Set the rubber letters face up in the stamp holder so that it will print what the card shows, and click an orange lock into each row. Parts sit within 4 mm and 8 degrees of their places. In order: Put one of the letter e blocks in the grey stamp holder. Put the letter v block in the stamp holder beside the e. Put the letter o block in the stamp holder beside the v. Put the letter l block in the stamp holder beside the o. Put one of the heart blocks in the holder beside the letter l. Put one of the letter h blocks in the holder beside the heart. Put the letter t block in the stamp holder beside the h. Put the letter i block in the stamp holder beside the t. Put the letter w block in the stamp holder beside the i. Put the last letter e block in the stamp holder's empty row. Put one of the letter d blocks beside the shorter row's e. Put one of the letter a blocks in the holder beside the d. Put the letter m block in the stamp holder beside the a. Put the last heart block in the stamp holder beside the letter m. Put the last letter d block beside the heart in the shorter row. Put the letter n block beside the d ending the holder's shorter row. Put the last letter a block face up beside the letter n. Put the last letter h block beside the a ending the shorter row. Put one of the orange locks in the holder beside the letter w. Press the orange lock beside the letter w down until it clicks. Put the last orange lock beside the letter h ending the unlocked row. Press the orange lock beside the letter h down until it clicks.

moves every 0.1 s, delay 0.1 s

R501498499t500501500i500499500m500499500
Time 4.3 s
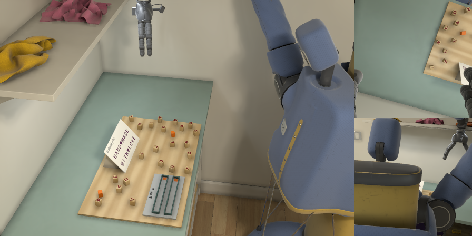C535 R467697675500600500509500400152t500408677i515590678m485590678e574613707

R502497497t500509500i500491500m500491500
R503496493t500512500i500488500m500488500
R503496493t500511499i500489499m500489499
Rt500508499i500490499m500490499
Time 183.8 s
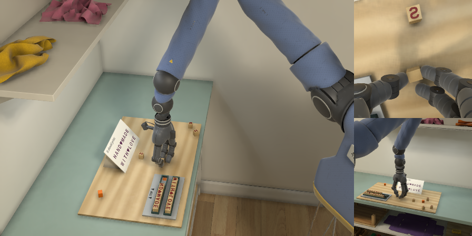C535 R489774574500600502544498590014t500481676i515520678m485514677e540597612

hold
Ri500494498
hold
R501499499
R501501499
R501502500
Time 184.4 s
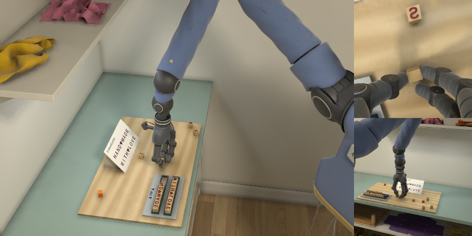C535 R489774574500600502544498590013t500481676i515520678m485514677e540598612

R501498500
hold
hold
hold
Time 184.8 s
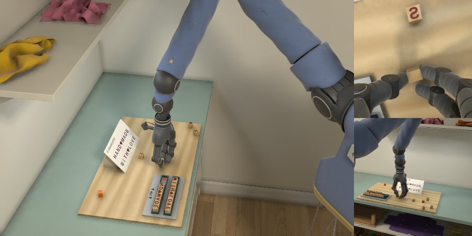C535 R489774574500600502544498590014t500481676i515520678m485514677e540598612

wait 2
Rt500503499
R502499500t500501500i500498500
Rt500499500i500501500m500501500
Rt500498500i500502500m500502500
Rt500497500i500503500m500504500
R501498500t500496500i500504500m500505500
Rt500493500i500505500m500507501
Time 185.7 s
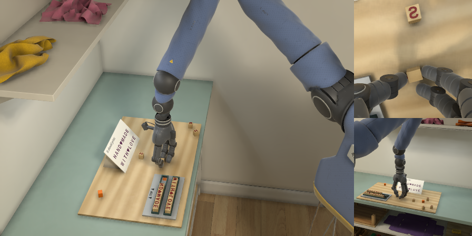C535 R489775575500600502544498590018t500479676i515523678m485517677e540598612

R501498499t500494500i500502500m500507501
hold
Rt500499500
Rm500502501
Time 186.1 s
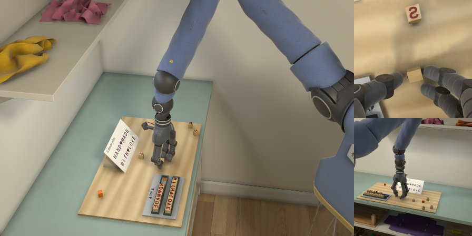C535 R489774575500600502544498590030t500473676i515526678m485524677e540598612

R501493500
R501485500t500502500i500497500m500498500
R501477499i500498500m500498500
R502475499500503500500t500501500
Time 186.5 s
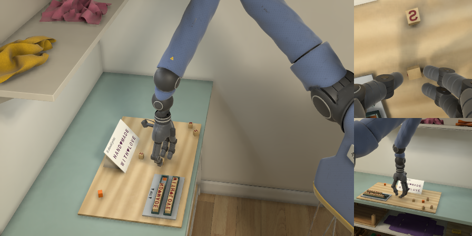C535 R489769575500600502544499590027t500474676i515524678m485524678e543594612

R502482499500512500500t500502500i500499500m500498500
R501492500500523500500t500501500m500499500
R500498500500535499500t500502500i500498500m500498500e499510509
R500499499500545499500t500501500i500499500m500501500
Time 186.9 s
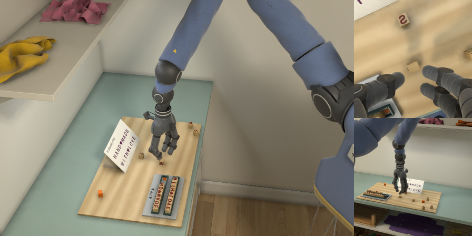C535 R489765574501600501571499570025t500476676i515523678m485522678e547594615

R501498498500548500500m500501500
R501498498500549500500m500501500
R501498498500549500500e501516516
R501498498500549500500
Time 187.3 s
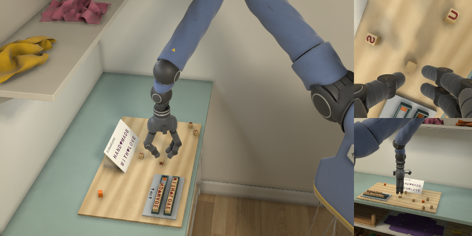C535 R489765574502600500600498504024t500476676i515522678m485523678e548600622

R501499498500549500500t500499500
R501499499500549500500e503518516
R501498499500548500500
R501498498500548500500
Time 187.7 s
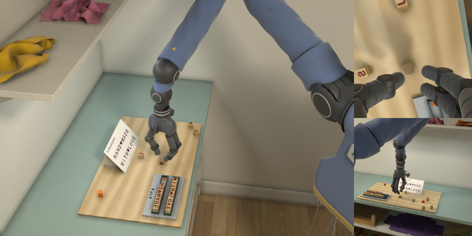C535 R489765573501600499577498436025t500475676i515522678m485523678e550606629

R501498498500549500500e502518515
R501499499500549500500
R501499499500549500500e502517513
R501499498500549500500
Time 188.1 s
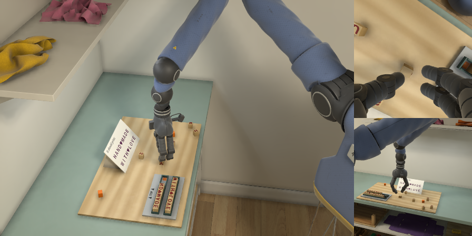C535 R489765573500600498514498401025t500475676i515522678m485523678e552613636

R501498498500548500500
R501498499500548500500e502516510
R501498498500547501500
R501498498500546501500
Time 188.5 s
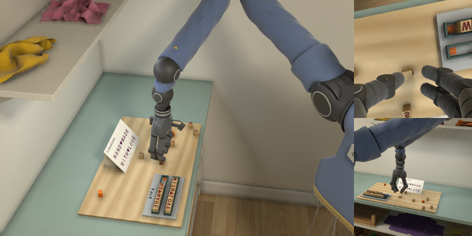C535 R489765572499600499445498417025t500475676i515522678m485523678e553619640

R501498498500545500500
R501499499500539500500e498511504
R501500499500529500500
R501503498500516500500
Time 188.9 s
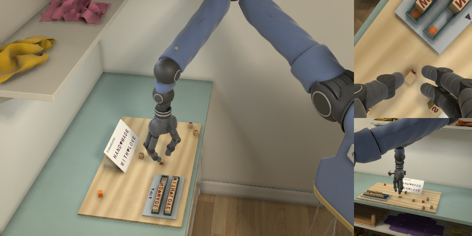C535 R489765572498600500408498460025t500475676i515522678m485523678e553624642

R502506499500507500500
R502504500
hold
hold
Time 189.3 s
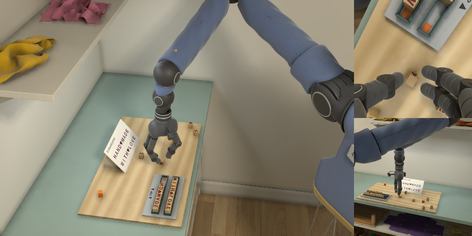C535 R489767572498600500406498466025t500475676i515522678m485523678e552625642

hold
hold
R500501500500502500500
R500504500500504500500
R500507500500504500500
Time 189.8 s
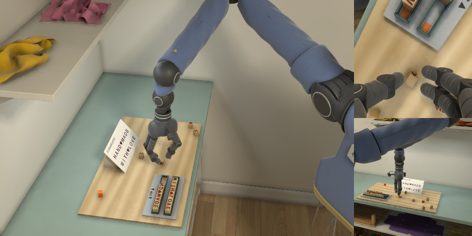C535 R488768572498600500405499468025t500475676i515522678m485523678e552626642

R500509499
R501510499
R501509500t500504500i500496500m500496500
R501507500500501500500t500510500i500495500m500490500
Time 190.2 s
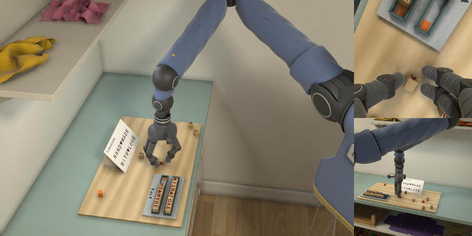C535 R488773572499600500405499470024t500476676i515522678m485522678e550629642

R501505499t500506500i500495500m500495500
Rt500505500i500495500m500495500
Rt500499500i500495500m500499500
Rt500502499i500499499m500497499
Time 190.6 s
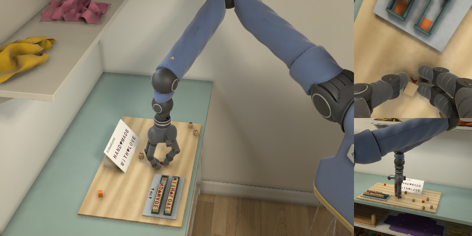C535 R488775572499600500404499471012t500482677i515515678m485517679e549630642

Rt500505498i500499499m500495498
R501498500t500506498i500499499
R501492500500499501500
R502484500500498501500m500495498
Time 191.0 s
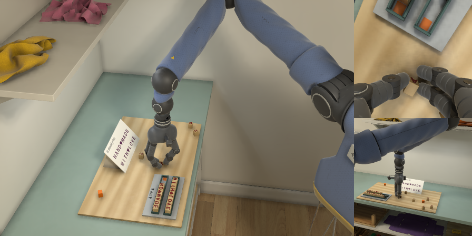C535 R488774572498600500404498470010t500484676i515514677m485517678e550630643

R502475500500496500500m500494498
R502471501500495500500e511483500
R501479502496497501500e517488506
R502491502492498502500e523496513
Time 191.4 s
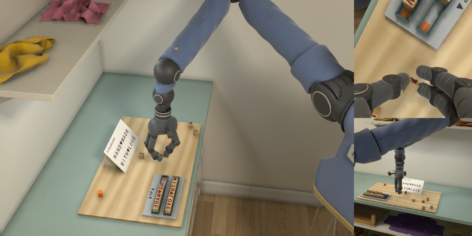C535 R488764573497600498406497465009t500484676i515514677m485517678e556624644

R502498503489499502500e525498515
R502499502489500502500e523496512
R501498502487500503500e525491510
R502498502482499504500e529486508
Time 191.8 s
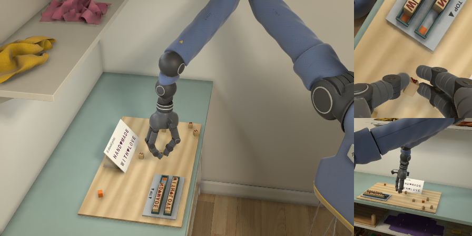C535 R488764573494598480407488466009t500484676i515514677m485517678e566621649

R502498504478499505500e529483506
R502498506476499504500e526495510
R501499507475499503500e523512516
R501500507474499502500e519526520
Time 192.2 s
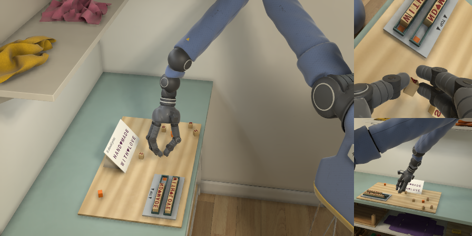C535 R489763574490585449408472472009t500484676i515514677m485517678e578617653

R501501506473499501500e513534520
R501501505473499500500
R501502504474500499500
R501503504475500498500
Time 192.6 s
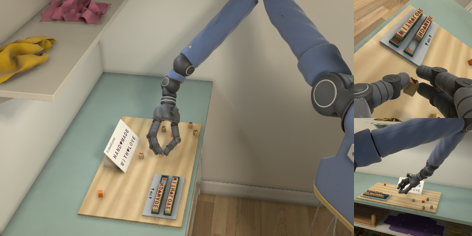C535 R489764576490560420408463484009t500484676i515514677m485517678e583632661

R501507503477499498500
R501515502482499498500
R501520501488499498500
R501516500494500499500
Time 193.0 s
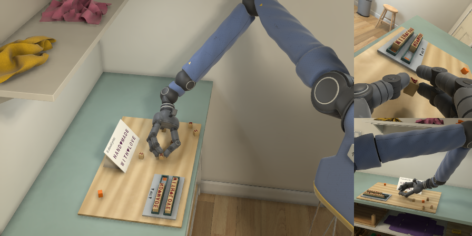C535 R489769577493537407407463492009t500484676i515514677m485517678e579650664

R502510499
hold
hold
hold
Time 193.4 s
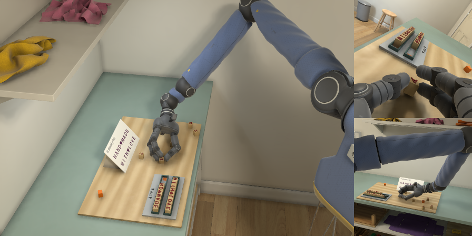C535 R489772577493535407407463493009t500484676i515514677m485517678e578652664

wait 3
R500499499
hold
R501498499499500500500
hold
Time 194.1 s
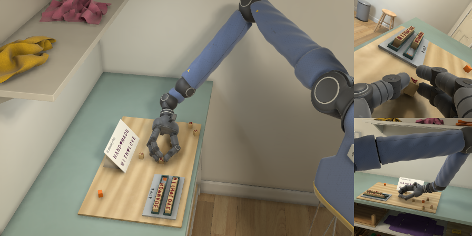C535 R488772577493535407407463493009t500484676i515514677m485517678e578653664

hold
hold
R501500499
R501502500
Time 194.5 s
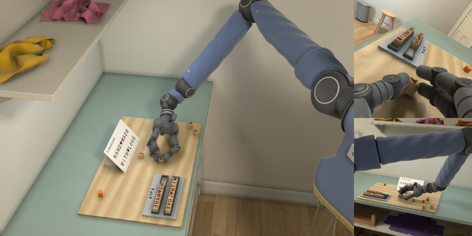C535 R489772577493535406407463493009t500484676i515514677m485517678e578653664

R501502500
R501501500
R501501499
hold
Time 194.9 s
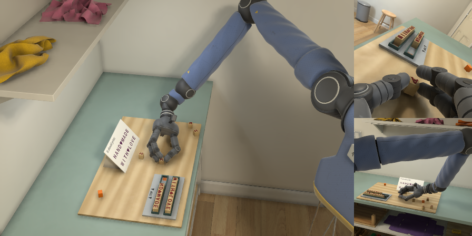C535 R489774577493535406407463493009t500484676i515514677m485517678e577654664

hold
hold
Rt500502500m500495499
Rt500501500m500499500
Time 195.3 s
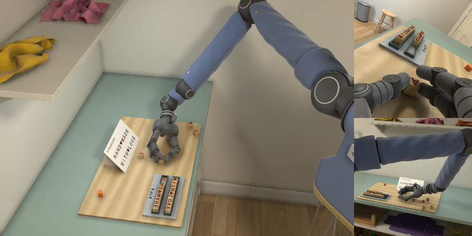C535 R489774577493535406407463493009t500484676i515514677m485517678e577654664

Rt500499500i500501500m500501500
Rt500498500i500503500m500503500
Rt500496499i500504500m500504499
Rt500494499i500506500m500505499
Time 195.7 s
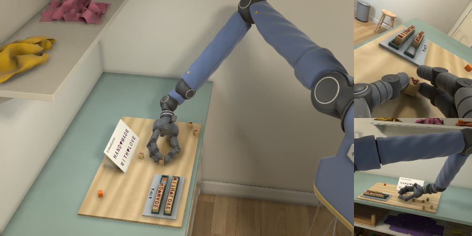C535 R489774577493535406407463493014t500481676i515516677m485520678e577654664

Rt500492500i500508501m500506500
Ri500507501
Ri500505501
Rm500501500
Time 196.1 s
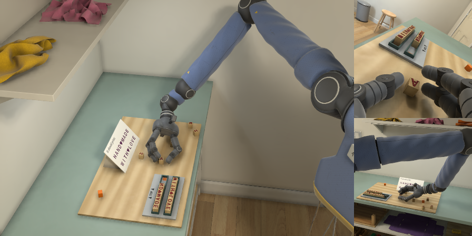C535 R489774577493535406407463493029t500474676i515524678m485525678e577654664

R501497500
R501492500
R501485499501500501500
R501477499502499501500
R502474499504498503500m500499500
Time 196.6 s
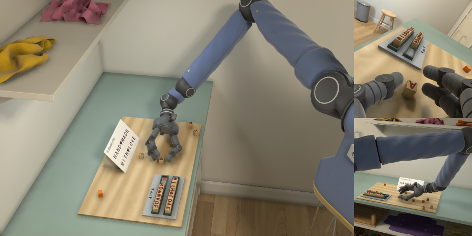C535 R488770577493535407408463493029t500474676i515525678m485525678e579650664

R501480499509496508500t500502499i500498499m500497499
R502490498514493513500t500503501i500497500m500496500
R501495498520489518500t500502500i500498500m500498500e499468491
R501496498523486521500t500499500i500500501e495464487
